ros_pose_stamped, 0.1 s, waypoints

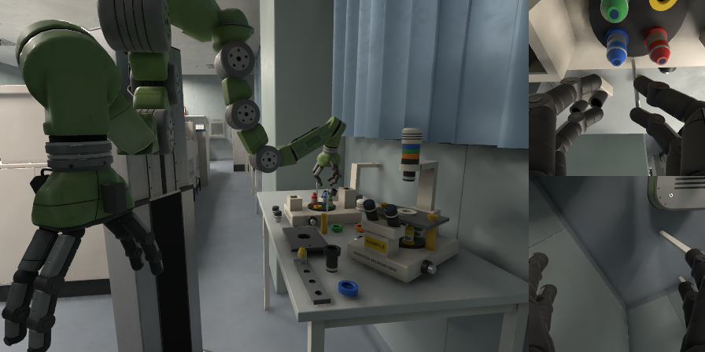R 232 -446 1006, 0 0 -100, 0 100 0, 126, tips 18 -74 147, 18 74 147, -18 74 147, -18 -74 147. L 322 560 960, -18 38 -91, -91 -42 0, 30, tips 18 23 146, 18 -23 146, -18 -22 146, -18 22 146. Base. Camera 530 -648 1195, -38 91 -17, 93 38 -2
right_pose: {position: {x: 0.2322, y: -0.4460, z: 1.0065}, orientation: {x: 0.000, y: -1.000, z: 0.000, w: 0.001}}
right_gripper: {position: 0.1261}
right_thumb: {thumb_x: 0.0184, thumb_y: -0.0738, thumb_z: 0.1467}
right_index: {index_x: 0.0184, index_y: 0.0736, index_z: 0.1467}
right_middle: {middle_x: -0.0184, middle_y: 0.0737, middle_z: 0.1467}
right_ring: {ring_x: -0.0184, ring_y: -0.0736, ring_z: 0.1467}
left_pose: {position: {x: 0.3219, y: 0.5604, z: 0.9599}, orientation: {x: -0.822, y: 0.528, z: 0.183, w: 0.115}}
left_gripper: {position: 0.0297}
left_thumb: {thumb_x: 0.0180, thumb_y: 0.0232, thumb_z: 0.1462}
left_index: {index_x: 0.0184, index_y: -0.0226, index_z: 0.1464}
left_middle: {middle_x: -0.0184, middle_y: -0.0217, middle_z: 0.1463}
left_ring: {ring_x: -0.0184, ring_y: 0.0221, ring_z: 0.1465}
base: {forward: 0.0000, left: 0.0000, turn_left: 0.000}

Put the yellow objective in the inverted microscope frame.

right_pose: {position: {x: 0.2324, y: -0.4457, z: 1.0067}, orientation: {x: 0.000, y: -1.000, z: 0.000, w: 0.000}}
left_pose: {position: {x: 0.3223, y: 0.5568, z: 0.9611}, orientation: {x: -0.823, y: 0.527, z: 0.182, w: 0.114}}
left_gripper: {position: 0.0270}
left_thumb: {thumb_x: 0.0180, thumb_y: 0.0212, thumb_z: 0.1462}
left_index: {index_x: 0.0184, index_y: -0.0206, index_z: 0.1463}
left_middle: {middle_x: -0.0184, middle_y: -0.0197, middle_z: 0.1463}
left_ring: {ring_x: -0.0184, ring_y: 0.0191, ring_z: 0.1465}
base: {forward: 0.0003, left: -0.0008, turn_left: -0.001}
